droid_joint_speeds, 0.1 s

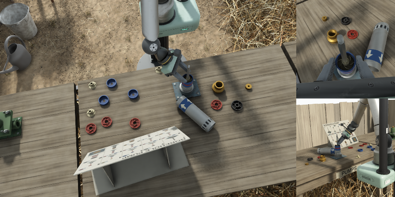R joints 23 20 9 123 66 45 52, 515 26 133, 36 61 -71, 86 -50 0, 48. Torso joints 465. Base. Camera 1102 -170 1124, -45 1 -89, 17 98 -8

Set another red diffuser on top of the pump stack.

[0.23, 0.02, -0.17, -0.09, -0.23, 0.29, -0.07, 0.35, -0.001, 0.000, 0.000, 0.00]
